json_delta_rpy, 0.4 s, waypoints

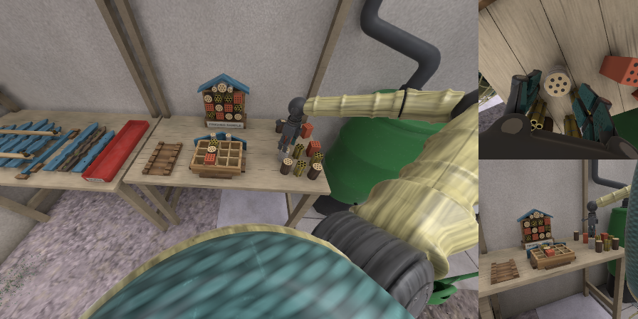R 572 -547 122, 0 0 -100, 32 -95 0, 69. Head -26 49. Camera 119 -37 737, 58 -28 -76, -44 -90 0

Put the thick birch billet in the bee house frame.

{"arm": {"position": {"x": 0.8, "y": -0.3, "z": -35.4}, "rotation": {"roll": -0.1, "pitch": 0.1, "yaw": 0.0}}, "head": {"pan": 0.1, "tilt": 0.0}}
